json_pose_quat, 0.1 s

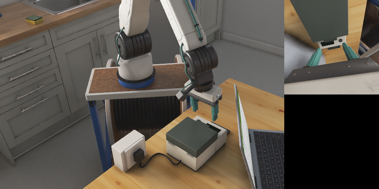R 628 219 146, -12 12 -99, -70 -71 0, 69. Camera 1441 56 801, -82 -5 -57, 0 100 -7
{"arm": {"position": [0.628, 0.219, 0.146], "rotation": [0.032, -0.922, 0.378, 0.080], "gripper": 0.069}}

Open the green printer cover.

{"arm": {"position": [0.629, 0.221, 0.146], "rotation": [0.034, -0.922, 0.378, 0.080]}}
